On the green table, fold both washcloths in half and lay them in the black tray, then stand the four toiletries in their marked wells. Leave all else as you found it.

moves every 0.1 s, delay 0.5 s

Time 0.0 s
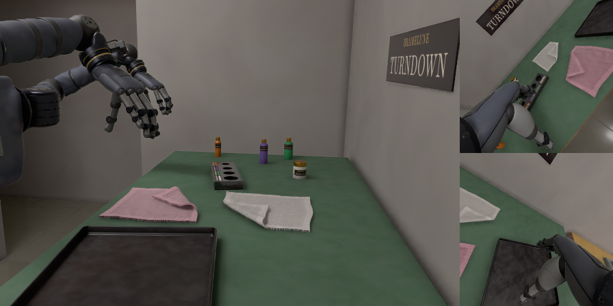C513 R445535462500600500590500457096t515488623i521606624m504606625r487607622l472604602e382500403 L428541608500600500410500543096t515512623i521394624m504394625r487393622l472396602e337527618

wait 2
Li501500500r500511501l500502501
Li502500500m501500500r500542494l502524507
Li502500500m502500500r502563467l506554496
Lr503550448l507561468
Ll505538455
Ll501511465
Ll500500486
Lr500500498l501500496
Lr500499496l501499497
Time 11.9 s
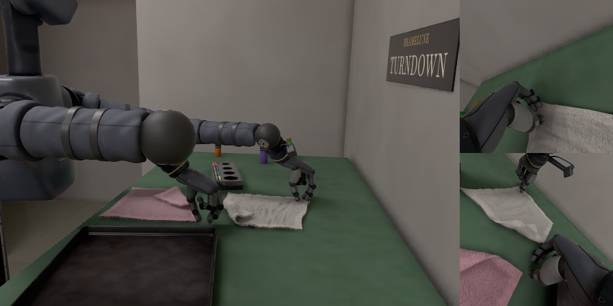C513 R480595494504600500600496504012t515532625i523560625m506560626r490540566l479539560e470531415 L552598541504600502407505462012t515467625i524440625m506439625r490460566l479461560e455552569

hold
hold
R499496500t500497499i500504500m500504500 L500493500t500504500i500496500m500496500
R500491501t500488499i500512500m500512500 L499485500t500512500i500488500m500487500
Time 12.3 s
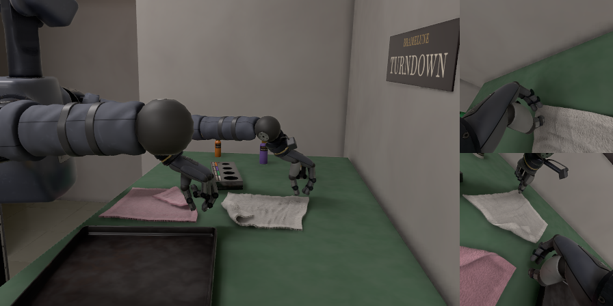C513 R478587492504600500600496504013t515532625i524560625m506561625r490540566l479539560e470526414 L552592541504600502407505463014t515469625i524440625m506439625r490460566l479461560e455549570

R503485501500501500500t500484500i500516500m500516500 L495476501500502500500t500516500i500484500m500483500
R507483502500502500500 L489472503500505500500
R514487503500503500500 L479477506500509500500
R521492505500505500500i500502500 L469487508500513501500i500498500
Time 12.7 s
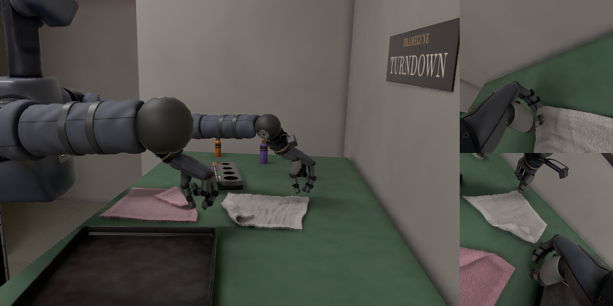C513 R478586492504600500600496504013t515532625i524560625m506561625r490540566l479539560e470526413 L552591541504600502407504462012t515467625i524440625m506440625r490460566l479461560e455549570

R526495507500506499500 L464495510500516501500
R527496507500507499500 L461497510500518500500e475505543
R527497506500507499500 L460498510500518500500e473503541
R527497506500507500500 L459498509500518501500e472502537
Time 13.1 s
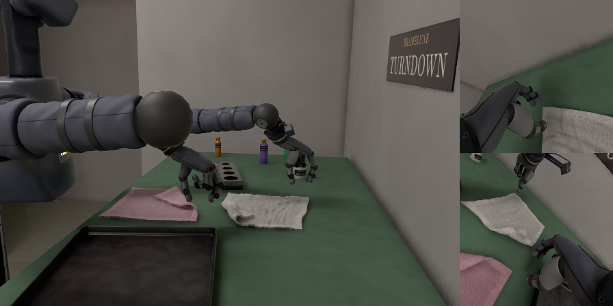C513 R479581493504600500600496502042t515518624i524575625m506576625r490540566l479539560e469523414 L550582541505600501406505466042t515481625i524424625m506424626r490460566l479461560e455546573

R526498506500507500500 L461498509500517501500
R524498506501506499500 L465498509500516501500
R518498505501504499500 L473499507499512501500
R512498502500503499500 L482500504499508501500
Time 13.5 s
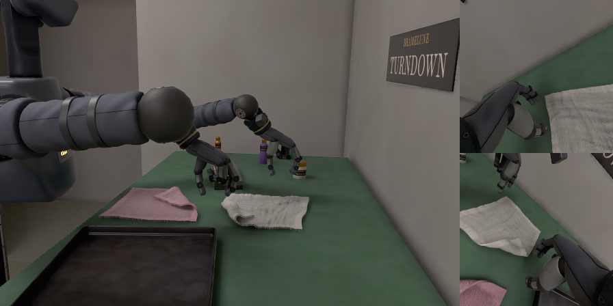C513 R490578495504600500600496494046t515516625i524577625m506578625r490540566l479539560e470522417 L535578545505600501401505487046t515484625i524423625m506422625r490460566l479461560e446548591

R506499501 L492500501500504501500
hold
L500500499
hold
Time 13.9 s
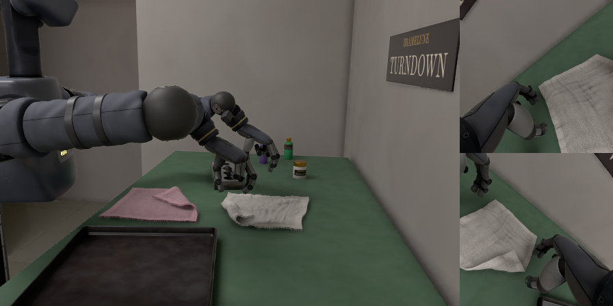C513 R501577498504600499599496484046t515516625i524577625m506578625r490540566l479539560e471522421 L519577549505600500401505512046t515484625i524423625m506422625r490460566l479461560e434549605

hold
hold
R500502500500498500500t500509500i500492500m500492500 L504502498500498500500t500490500i500508500m500509500
R500505502500495501500t500513500i500488500m500488500 L509504495500495500500t500487500i500512500m500512500
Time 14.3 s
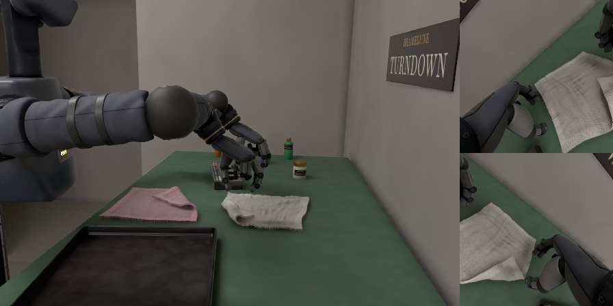C513 R504577499505600499598495481046t515516625i524577625m506578625r490540566l479539560e471522423 L514577550504600500402504519046t515484625i524423625m506422625r490460566l479461560e430549608

R501508504500490501500t500513500i500488500m500488500 L516508490500490500500t500487500i500512500m500513500
R502511505500487500500t500503500i500497500m500498500 L521511487500486500500t500498500i500501500m500502500
R502513505500485500500t501505498i500498499m500498499r500500499l500500499 L525513485500485500500t501494498i500503499m500503498r500500499l500500499
R501513506500483500500t500502500i500497500m500496500r500501500l501500500 L526513484500484499500t500498500i500503500m500502500r499500500
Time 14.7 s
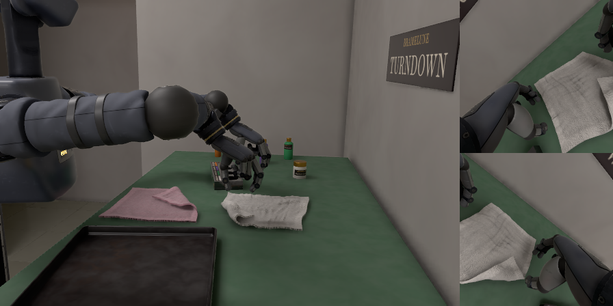C513 R504577499505600499598495481046t515516625i524577625m506578625r490540566l479539560e471522423 L514577550504600500402504519046t515484625i524423625m506422625r490460566l479461560e430549608

R502513507501483500500t500504500i500496500l501500500 L526513483500483499500t500496499i500504499m500504499
R502513507501484500500m500496501r500500501 L526514484500483500500t500493498i499504499m500505499r500500497l500499498
R502513506500484500500m500499500 L526514484500484500500t500501500i500499500m500499500r500500501l500500501e521500465
R502513505500485500500t501507498i500496499m500496498r500500498l500500498 L524514485500485499500t500498500i500501500m500501500r501500500l501500500e519498466
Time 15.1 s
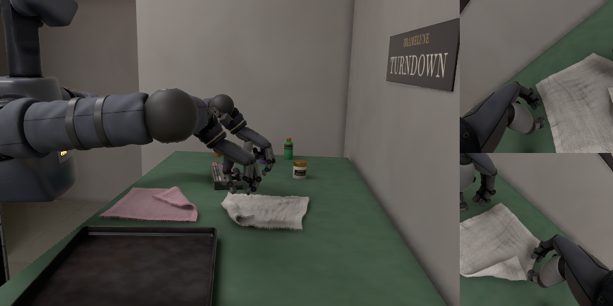C513 R505580500504600500600496494022t515529625i524565625m506566625r490540566l479539560e471523421 L520580546504600500400504506021t515471625i524434626m506435626r490460566l479461560e436550602

R501512504500488500500t500502499i500499500m500498499r499500500l499500500 L519513488500488499500t500502501i500500501m500501501r500500502l500500501e513501472
R500512503500492500500t500505498i500498499m500497499r500500499l500500499 L513513492500492499500i500499500m500501500
R500512502500496500500t500507498i499497499m499496499r500500497l500500498 L506513497501496499500t500495498i500502499m500503499r500500498l500500499
R500512501t501509498m499496499r500500497 L502513500t500501500i500501500m499500500r499500500l501500500
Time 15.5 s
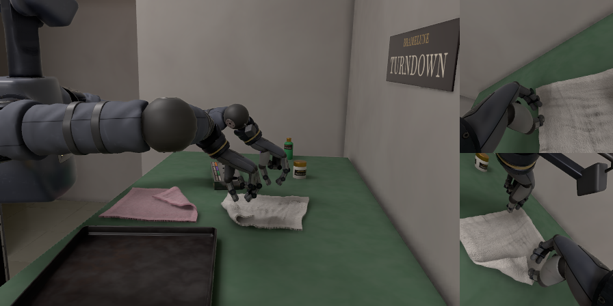C513 R505586503504600501598496519015t515532624i524562625m506562625r490541566l479539559e471527418 L532586540504600500402504481013t515467623i524438624m506438624r490460565l479461559e446552588

R500512500m500497499r500500497l501501497 L500512500500500500500t500496499i500502500m500502500r500500499l501500499
R499511500t499491503i501503502m501505502r500500502l500500502 L499510500t501493498i499504499m500503499r500500497l500500498
R500507500r500501503l500500502 L499508500t501491497m500505498l501500497
R500504500 L500505500t500505502i500499501m500498501r500500502l500500502
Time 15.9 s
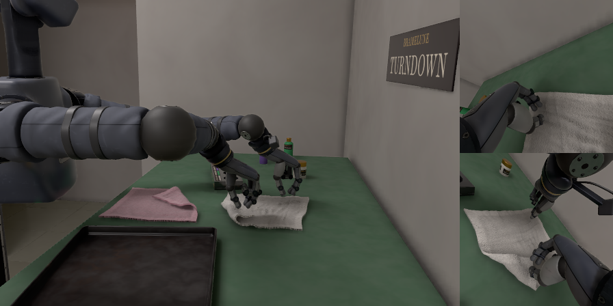C513 R506591505504600501593496536008t515536623i524560625m506559624r490540565l479539559e471530416 L540592534504600501407504464013t515467624i523438625m506439625r490460566l478461559e452553576

R500503500i500501500r500500502l500500502 L500502500t499505502i501498501m500499501r500500503l500500502
Rt500496501 Lt500500501i500501500m500501500r500499500l500499500
Lt500494498i500503499m500504499r500500497l501500497
Lt500496499i500502500r500500497l501500497
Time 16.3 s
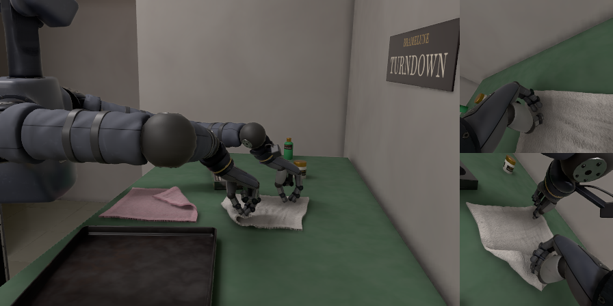C513 R506596505503600501593496537000t516542622i523558624m506556624r490540563l479540556e471533416 L541597534504600502407504463006t515462622i523440624m506441624r490460564l479461558e452555575

Rt500495501i500502501 Lt499500500m500501500r500500497l501500498
Rm499502501 Lt500503501i500499501m500499501r500500497l500500498
R498501499 Lt500504501r500499498l500499498
R496502499t500495501i501502500 Lr500499500l500499500
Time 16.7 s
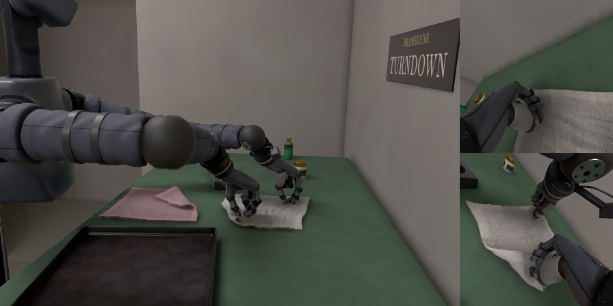C513 R506597506504600501593496537009t515535624i523560625m507560625r490540566l478539560e471533417 L541598534504600502407505463005t516462623i523441624m506442624r490460565l479461559e452556575

R492502497t500495501i501502500 Lt500504502m500499501r500499501l500500501
R486503494t500495501 Lr500500502l500501502
R481503492t500494501m501500500 L500501500i501498500r500500502l500501502
R478503491 Lr500500502
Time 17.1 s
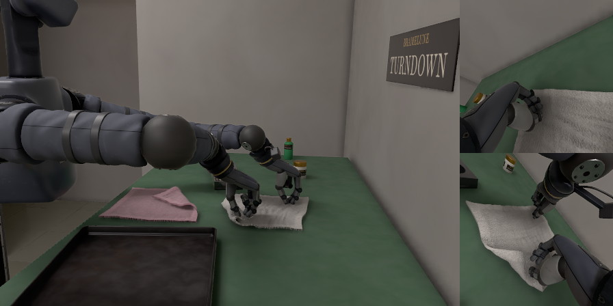C513 R506597506504600501593496537010t515535624i523560625m506560625r490540566l478539560e471533417 L541598534504600502407504463001t516459622i523443625m506445624r490460561l479460555e452556575

R477503491m501499499 Li500499500r500500502l500500502
R476503491m500498499
R476503490t499494501i500499499 Li500500501
R477503490t500497500i499498499
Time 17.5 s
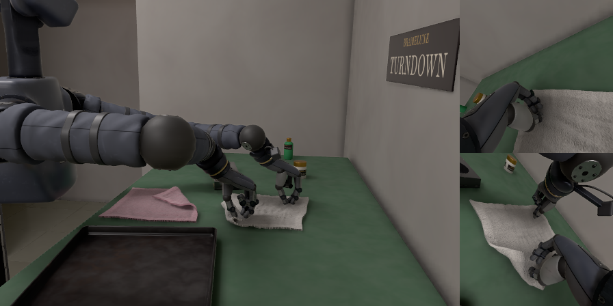C513 R503597504504600501593496537012t515534624i524561625m506562626r490540566l478539560e470533415 L541598534504600501407504463003t516461623i523443625m506444625r490459561l479460555e452556575

R477502491t500507499i499495499m499497499r500500499l500500499 Lr500500501
R477501491t501514497i499493499m499494498r500500497l501500497
R479498491t501514496i499492498m500493497 L500501500
R481494492t500497501i500499500m500500501r500500501l500500501 L500500500
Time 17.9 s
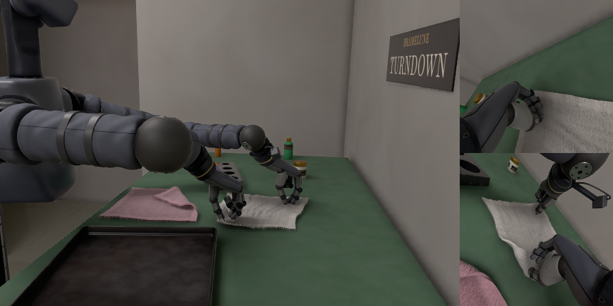C513 R494597501504600502593495537014t515533624i524563626m507562625r490540566l478539560e469533411 L541598534504600501407504463004t516462624i523442625m506444625r490459564l478461558e452556575

R485486495m500504502l500500502 L500495500
R490479496m500504502 L500487500t499501500
R493478498 L500483500
R496482499 L500484500t500504500i500498500m500496500r500501501l500500501
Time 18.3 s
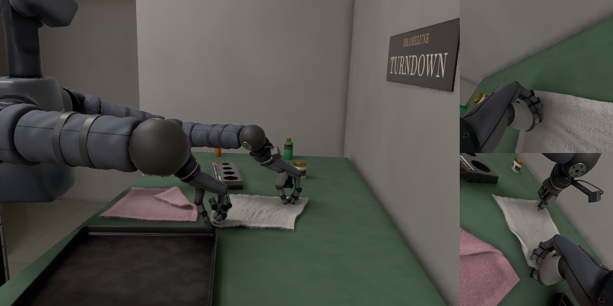C513 R485597497504600502593495537009t515536624i524561625m506560625r490540565l479539559e468534408 L541598534504600501407504463003t516462624i523442625m506444625r490459565l478461558e452556575

R498488499 L500489500
Li500498500
Lt500501500l501500501
hold
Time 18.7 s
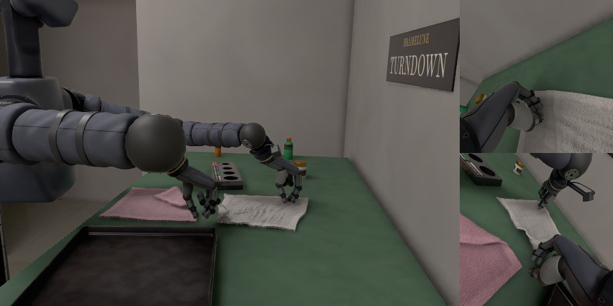C513 R478592494504600501593496537011t515534624i524560625m506561625r490540566l479539559e467531405 L541596534504600502407504463005t515463624i524442625m506444625r490459565l478461558e452555575

hold
R500495501t500492500i500508500m500507500 L500493500t500509500i500491500m500491500
R501490501t500484500i500516500m500516500 L499485500t500517500i500483500m500483500
R503485500500501500500t500484500i500516500m500515500 L497476501500501500500
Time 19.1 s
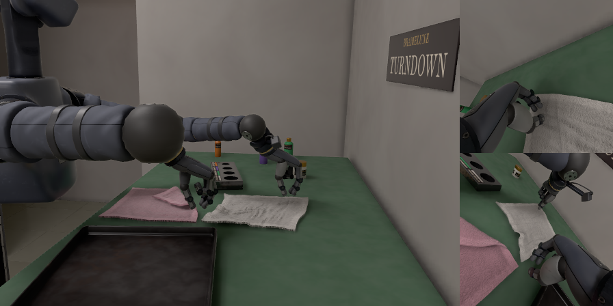C513 R477586494504600501593496537012t515534625i524560625m506561626r490540566l479539559e467527405 L541591534504600501407504463012t515467624i524440625m506440625r491460566l478461559e452553575

R507483500500504500500 L493473503500504500500m500491500e499485511
R515486502500508500500 L486478506500508500500e493490521
R522491503500512500500 L479486510500512500500
R528495504500515500500 L474493512500515500500
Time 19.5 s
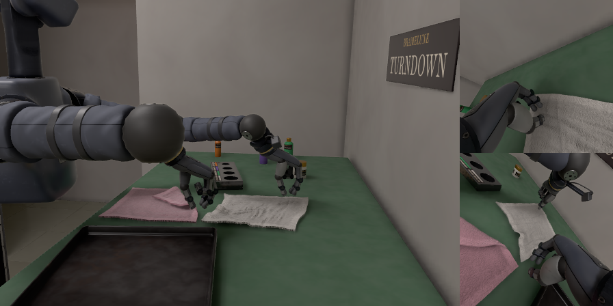C513 R477586494503600501593496537015t515532625i524562625m506562626r490540566l479539559e467527405 L541590534504600502407504463016t515469624i524438625m506438625r491460566l479461560e453552575

R530496504500516499500 L472496513500516500500
R530497503500516499500 L471498513500516501500
R530497503500516499500 L472498513499516501500
R530497503500516500500 L473497512500516501500
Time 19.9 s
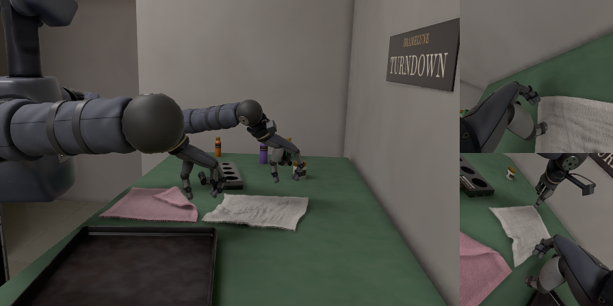C513 R481579494504600501595496531045t515517625i524578625m506577626r490540566l479539559e467523406 L538580536504600502405505469046t515483624i524423625m506423625r491460566l479461560e452548580

R527498503500515500500 L475498511500515500500
R520498502500511499500 L481498508500511500500
R513499501500507499500 L488499506500507501500
L494499502
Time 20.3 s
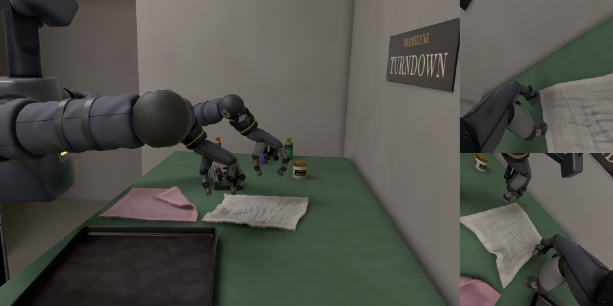C513 R493578496504600500600496509046t515516625i524578625m506577626r490540566l479539559e469523412 L526578541505600501401505491046t515484624i524423625m506422625r491460566l479461560e443549594

R502500500
R500500500500500500500
hold
hold
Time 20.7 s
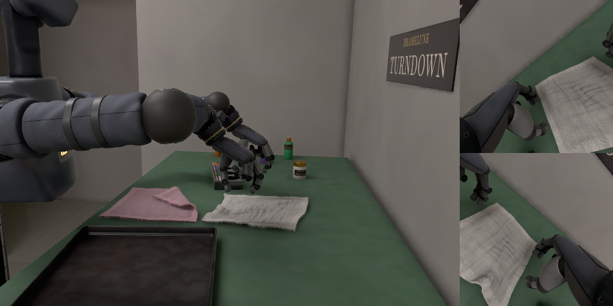C513 R505577497504600499599496488046t515516625i524578625m506577626r490540566l479539559e471522419 L515577546505600500401505512046t515484624i524423625m506422625r491460566l479461560e434550604

R501504500500501500500 L503504499500501500500
R503509500500503500500 L507509499500503500500
R505516501500505500500 L512517498500505500500
R507522502500506500500 L516522497499506500500
